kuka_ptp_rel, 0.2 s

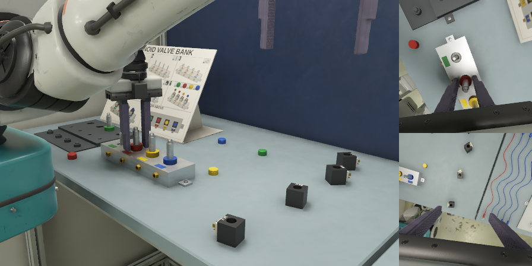R joints 163 63 -132 92 -61 115 -156, 360 -420 309, 0 0 -100, 0 -100 0, 128. L joints 108 17 -111 94 107 -75 139, 451 47 40, 0 0 -100, 93 -37 0, 39. Torso joints 356. Base. Camera -188 -635 339, 77 58 -28, 60 -80 1

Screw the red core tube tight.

L: PTP_REL {A1 -0.01, A2 -0.15, A3 -0.03, A4 -0.10, A5 0.01, A6 -0.04, A7 0.40}
L: GRIP(0.0)
